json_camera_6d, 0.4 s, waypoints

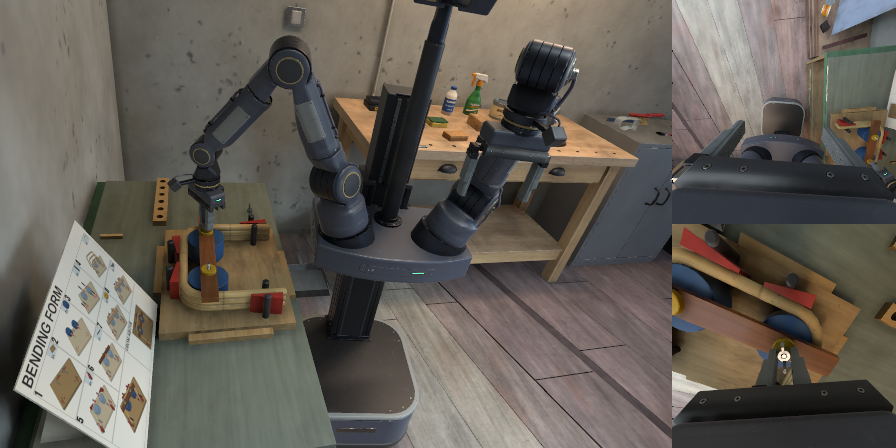R -360 -1 1246, -16 82 55, -70 -49 53, 17. L 286 -59 812, -16 83 54, -98 -9 -16, 110. Base. Camera 1601, 16 -83 -54
{"right": {"position": [-0.360, -0.001, 1.246], "rotation": [-0.699, 0.299, -0.650, -0.698, -0.485, 0.527], "gripper": 0.017}, "left": {"position": [0.286, -0.059, 0.812], "rotation": [0.089, 0.557, -0.826, -0.983, -0.085, -0.163], "gripper": 0.110}, "base": [0.000, 0.000, 0.000]}

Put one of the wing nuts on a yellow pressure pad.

{"right": {"position": [-0.360, 0.001, 1.248], "rotation": [-0.693, 0.298, -0.656, -0.702, -0.483, 0.523], "gripper": 0.056}, "left": {"position": [0.286, -0.059, 0.812], "rotation": [0.089, 0.558, -0.825, -0.983, -0.085, -0.163], "gripper": 0.110}, "base": [0.000, 0.000, 0.000]}
